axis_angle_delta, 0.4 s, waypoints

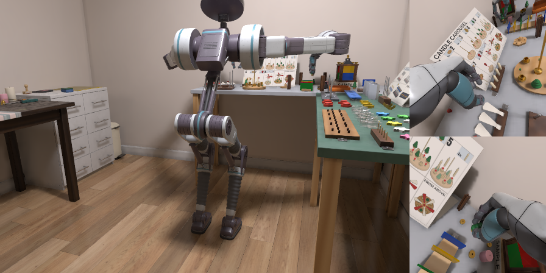R 896 -508 919, 7 0 -100, 99 9 7, 12, tips 21 42 153, 34 73 155, 9 76 154. L 816 69 965, -1 0 -100, -70 72 0, 30, tips 21 -33 153, 34 -83 154, 9 -83 154. Base. Camera -1533 -490 1032, 91 33 -26, 33 -94 -2

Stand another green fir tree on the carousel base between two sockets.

right position: -9.2 13.9 0.9; rotation: -0.06 -0.09 0.99 9.0; gripper: 0.0; thumb: 0.1 1.1 -0.3; index: -0.1 -0.6 -0.2; middle: 0.0 -0.5 -0.2
left position: 0.0 0.0 0.0; gripper: 3.0; thumb: 0.0 0.0 0.0; index: 0.0 -0.1 0.0; middle: 0.0 0.0 0.0
base: 0.0 0.0 0.0
